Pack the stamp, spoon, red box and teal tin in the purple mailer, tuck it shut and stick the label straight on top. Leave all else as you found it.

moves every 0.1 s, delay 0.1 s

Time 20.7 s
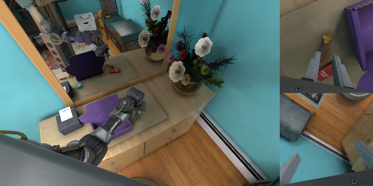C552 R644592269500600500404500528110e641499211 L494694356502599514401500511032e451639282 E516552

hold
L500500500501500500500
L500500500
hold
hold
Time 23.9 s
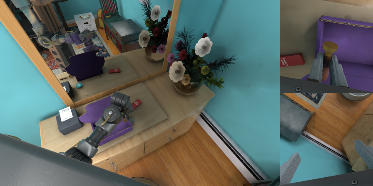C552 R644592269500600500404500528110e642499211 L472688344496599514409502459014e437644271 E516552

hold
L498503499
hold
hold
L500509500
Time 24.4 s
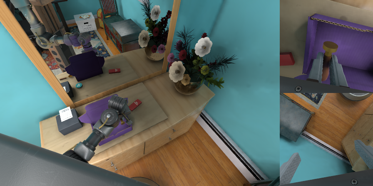C552 R644592269500600500404500528110e641499211 L469692342494599513411501454014e434644268 E516552

L500518500
L501524499
L500525499
L500523499
L500520499
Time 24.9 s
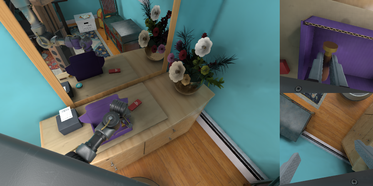C552 R644592269500600500404500528110e641499211 L469702342494599513411501454014e435644267 E516552

L500515500
L500512500
L500506500
L500502500
hold
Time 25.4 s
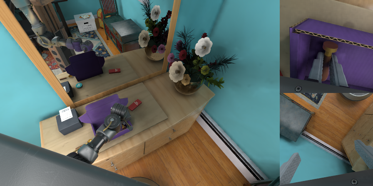C552 R644592269500600500404500528110e642499211 L469708342495599513411501454014e437645266 E516552

hold
L500500500500500500519
hold
hold
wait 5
L501485497
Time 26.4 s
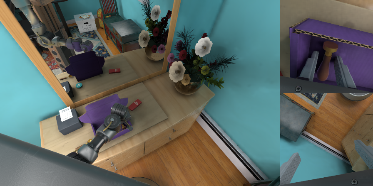C552 R644592269500600500404500528110e642499211 L470708342494599513411501454033e437645266 E516552

L501469494500498500500
L495456489500493499500
L486455484500487497500
L472467480500479495500
L461483479500472494500
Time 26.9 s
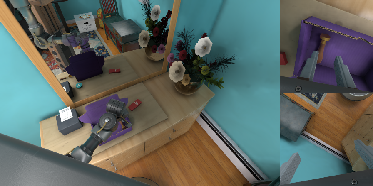C552 R644592269500600500404500528110e641499211 L466691337496599513418504444033e432645264 E516552

L454494478501467494500
L453497478502467495500
L453497478503467497500
L455495477504468498500
L457496477502468500500e473493474
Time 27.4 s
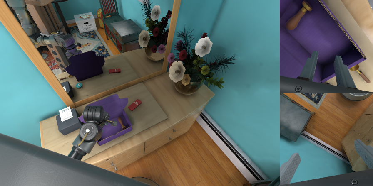C552 R644592269500600500404500528110e642499211 L444688327497599515460512409033e422645249 E516552

L460499476499468500500e475493480
L464503478496468500500e479494488
L465506478495467500500e483495491
L467509479494467500500
L468512479494468501500
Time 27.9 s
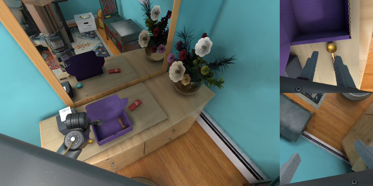C552 R644592269500600500404500528110e642499211 L425688315491599508515509402033e412642239 E516552

L473517482495472501500
L478519486496478502500
L489513492498488501500
L495505497
L500501500
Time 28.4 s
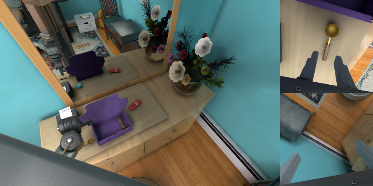C552 R644592269500600500404500528110e642499211 L415695308489599497550503414033e411641236 E516552

hold
hold
L500510499
L500520499
L500526499
L499524499
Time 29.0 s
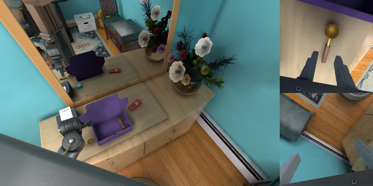C552 R644592269500600500404500528110e642499211 L415699308488599497550503413033e415642236 E516552

L499521499
L499516499
L499509500
hold
hold
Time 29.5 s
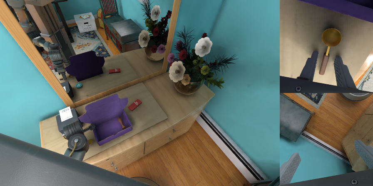C552 R644592269500600500404500528110e641499211 L414708307488599497550503413033e425644236 E516552

L500500500500500500467
hold
hold
hold
hold
hold
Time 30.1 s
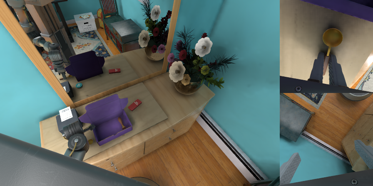C552 R644592269500600500404500528110e642499211 L414708307488599497550503413011e425644236 E516552

L500498500
L500489501500502500500
L499479502500506500500
L498471504500515500500
L498468506500523499500
L500471508501529499500
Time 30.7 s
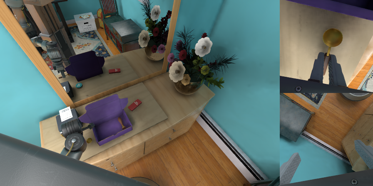C552 R644592269500600500404500528110e642499211 L414701308488599499542504409011e418643235 E516552

L502476510502531500500
L506482511502531500500
L511484512503531500500
L520486514504530499500
L529486516505529499500
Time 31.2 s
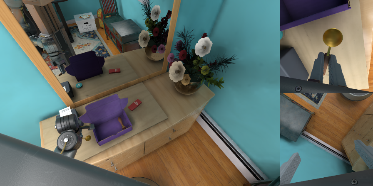C552 R644592269500600500404500528110e642499211 L416690313490599507491507401011e417643234 E516552

L536489520504529500500
L539492522503529501500
L536495524500530502500
L532498524498531503500
L526502524496531504500
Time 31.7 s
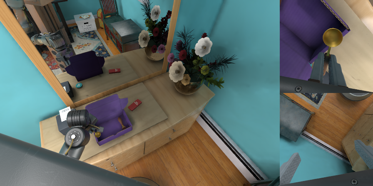C552 R644592269500600500404500528110e641499211 L433685323495599516443511418011e421644240 E516552

L522507522495530504500
L516515517495524503500
L510520511497516502500
L504515506499508501500
hold
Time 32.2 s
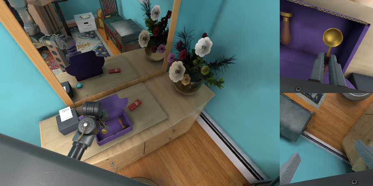C552 R644592269500600500404500528110e641499211 L443690333496599511413502451011e428645252 E516552

hold
hold
hold
L500509500
L500518500
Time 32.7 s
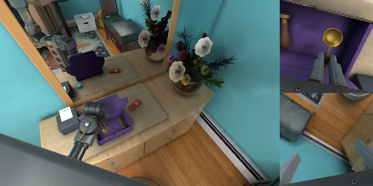C552 R644592269500600500404500528110e642499211 L443692333496599511412501453011e428646252 E516552

L500525499
L499525500
L499523500
L500520500
L500516500
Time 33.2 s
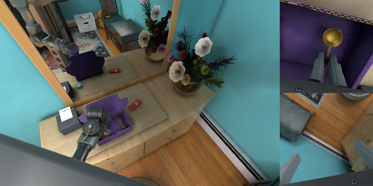C552 R644592269500600500404500528110e642499211 L443703333496599511412501453011e432646251 E516552

L500512500
L500506500
hold
hold
L500500500500500500540
L500500500500500500540
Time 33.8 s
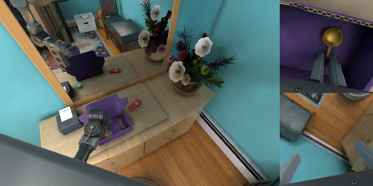C552 R644592269500600500404500528110e642499211 L443707333496599511412501453011e433646251 E516552

L500500500500500500540
L500500500500500500540
L500500500500500500528
hold
hold
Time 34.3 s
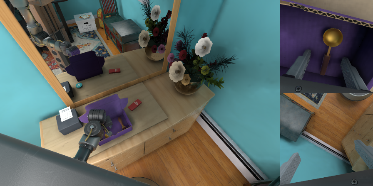C552 R644592269500600500404500528110e642499211 L443708333496599511412501453062e433646251 E516552

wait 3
L501485498
L504469496500498500500
L512455497501494500500
L521453500503488500500
L532461507505480499500
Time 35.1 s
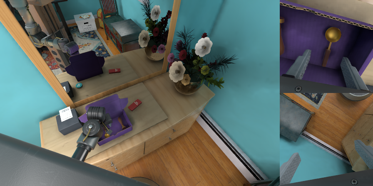C552 R644592269500600500404500528110e642499211 L445697332495599512413502450062e429646251 E516552

L540474513507474498500
L543485518508471497500
L544491521509470497500
L545495524509469497500
L545497526509469496500
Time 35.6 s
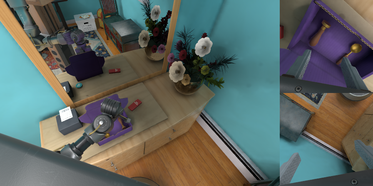C552 R644592269500600500404500528110e642499211 L464685339491597521442512420062e420642269 E516552

L545500529508470496500
L543503531508470496500
L540506535507471496500
L537509537506471495500
L531510538504471494500
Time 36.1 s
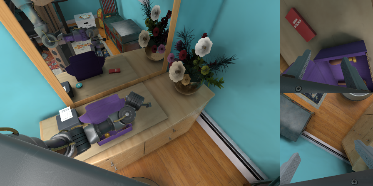C552 R644592269500600500404500528110e642499211 L485685354483595528491526404062e437637290 E516552

L523509538503470492500
L513508536500471490500
L503507532497471488500
L494506527494473486500
L488506522493474486500
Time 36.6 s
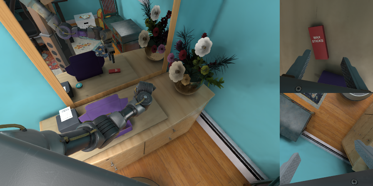C552 R644592269500600500404500528110e641499211 L495690372484597520542525413062e464628299 E516552

L485511517493478488500
L488514512493483490500
L492511506496491494500
L498504502499497497500
hold
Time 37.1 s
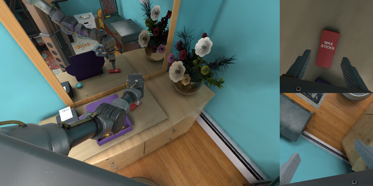C552 R644592269500600500404500528110e642499211 L490695380498600505572505431062e470619307 E516552

L500499500
hold
L500505500
L500515499
L500523499
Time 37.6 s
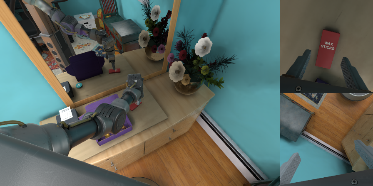C552 R644592269500600500404500528110e642499211 L490696380498600506572505431062e470619307 E516552

L500526499
L500523500
L500519500
L500512500
hold
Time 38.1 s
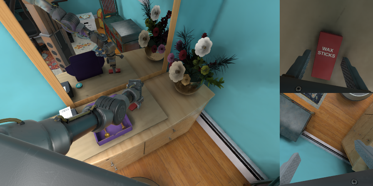C552 R644592269500600500404500528110e641499211 L490707379498600506572505431062e470613314 E516552

L500501500
hold
hold
L500500500500501500477
hold
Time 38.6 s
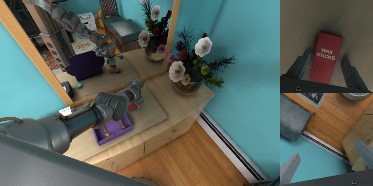C552 R644592269500600500404500528110e641499211 L490708379498600506572505431062e470611315 E516552

L499500500
hold
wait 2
L500499500500500500495
hold
hold
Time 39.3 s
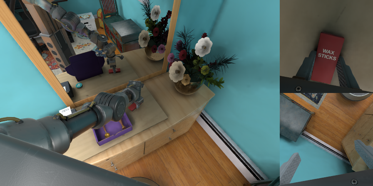C552 R644592269500600500404500528110e641499211 L490708379498600506571505430041e470611315 E516552

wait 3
L500498500
L501490500500501501500
L503480498501504502500
L509471495502511504500e504524472
L515466490503518506500
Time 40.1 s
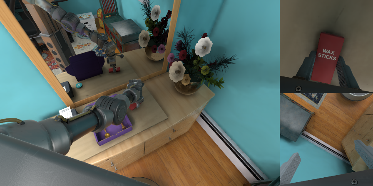C552 R644592269500600500404500528110e642499211 L491704379498600506570506429041e471615311 E516552

L518466487504524508500
L518470484504528509500
L516476480504530510500
L513479477503530510500
L506484471502530508500
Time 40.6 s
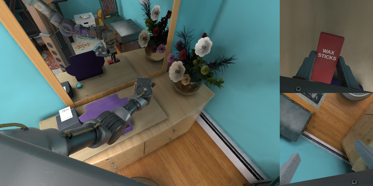C552 R644592269500600500404500528110e641499211 L499689373489598516534519408041e468626300 E516552

L498488465502530507500
L486495459500529504500
L476498458499527502500
L466501460496527501500
L461502465495528501500
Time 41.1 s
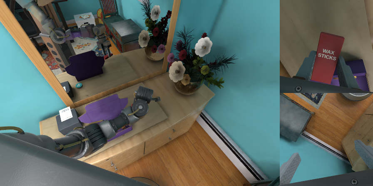C552 R644592269500600500404500528110e641499211 L496684355490597524485523404041e448636290 E516552

L457502471493528501500
L456502477492528500500
L456502482491528500500
L457503485491528501500
L457505488491529501500e508505474
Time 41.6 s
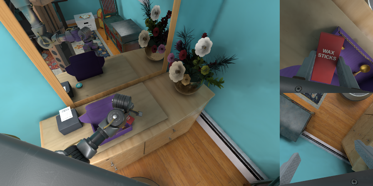C552 R644592269500600500404500528110e642499211 L476684341500599515441512420041e434644270 E516552

L458508490491528500500
L466514493492523499500
L476518496494516499500
L488514498497509500500
hold
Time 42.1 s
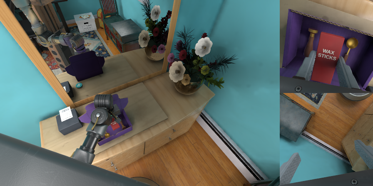C552 R644592269500600500404500528110e642499211 L458690336505600500414504450041e440645261 E516552

L500501500
L500500500
hold
L500504500
L500513500
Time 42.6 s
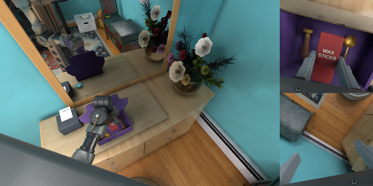C552 R644592269500600500404500528110e642499211 L457691336504600500412504453041e440645261 E516552

L500521500
L501525500
L500525500
L500522500500500500500
L500517500
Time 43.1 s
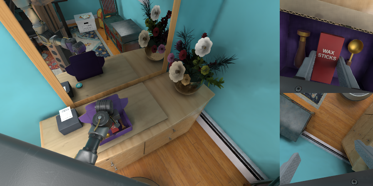C552 R644592269500600500404500528110e641499211 L457702336504600499412504453041e442645260 E516552

L500514500
L500509500
L500504500
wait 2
L500500500500500500525
hold
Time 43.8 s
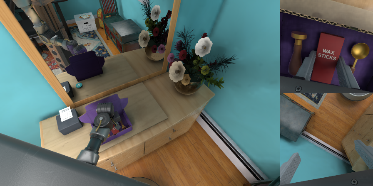C552 R644592269500600500404500528110e642499211 L457707336504600499412504453041e444645260 E516552

hold
hold
hold
hold
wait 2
L500484498
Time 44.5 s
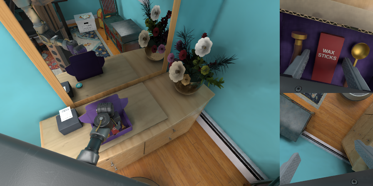C552 R644592269500600500404500528110e642499211 L457707336504600499412504453066e444645260 E516552

L498469495500501501500
L487457490503503503500
L473458484505506505500
L457467480507510507500
L446478477509512510500
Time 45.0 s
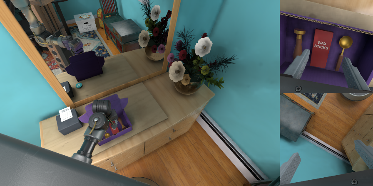C552 R644592269500600500404500528110e641499211 L452693333501600503410502456066e435646256 E516552

L440486477509514512500
L439489479509514513500
L438490482509515513500
L438491485508516514500
L437491489507517515500
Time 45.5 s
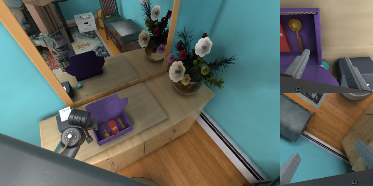C552 R644592269500600500404500528110e642499211 L424685322484597520403489477066e412642237 E516552

L438491495506518517500
L440490506504520518500
L445489518502522518500
L457489533498523516500
L470490545494524515500
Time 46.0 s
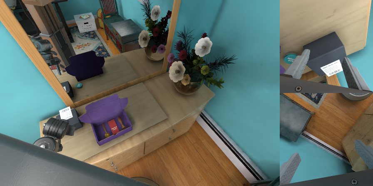C552 R644592269500600500404500528110e642499211 L394680323468587536408462508066e395633227 E516552

L486492553491524511500
L497495552489524507500
L508499547487524502500
L515502539486524499500
L521505529486523495500
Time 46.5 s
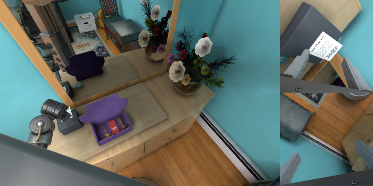C552 R644592269500600500404500528110e642499211 L387677346469588537427454550066e408641250 E516552

L524508519486523492500
L527511510487523489500
L527513504488522487500
L528514498489522485500
L528515495490521484500
